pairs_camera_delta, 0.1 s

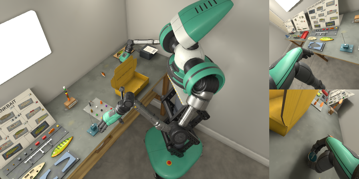R -78 -196 1841, 5 68 73, -67 56 -48, 29, tips 15 24 125, 24 68 125, 6 69 125, -9 40 61, -21 39 55. L -124 190 1128, 4 68 73, 97 -19 13, 96, tips 15 12 123, 21 -106 124, 4 -106 125, -13 -107 122, -28 -104 102. Base. Camera 1230, -4 -68 -73

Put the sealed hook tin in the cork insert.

R: position x=+0 y=-9 z=+0 rotation rx=+0.1 ry=+1.9 rz=+2.0 grip=-15 thumb thumb_x=+0 thumb_y=+9 thumb_z=-2 index index_x=-1 index_y=-3 index_z=-1 middle middle_x=+0 middle_y=-4 middle_z=-1 ring ring_x=+0 ring_y=+1 ring_z=-3 little little_x=+0 little_y=+1 little_z=-2 | L: position x=+0 y=+0 z=+0 | base forward=+0 left=+0 turn_left=+0.0
